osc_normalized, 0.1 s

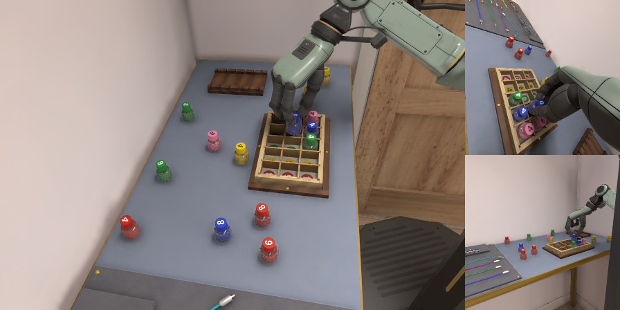R 226 363 79, -2 7 -100, -30 95 7, 13, tips 19 41 148, 31 74 150, 8 72 149, -13 51 67. Base. Camera -350 592 574, 70 -9 -71, -21 -97 -8

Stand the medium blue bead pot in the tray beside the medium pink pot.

[0.001, 0.000, -0.032, 0.000, 0.000, 0.000, 1.00, 0.000, 0.000, 0.000, 0.000, 0.000, 0.000, 0.000, 0.000, 0.000, 0.000, 0.000, 0.000, 0.000, 0.000, 0.000]
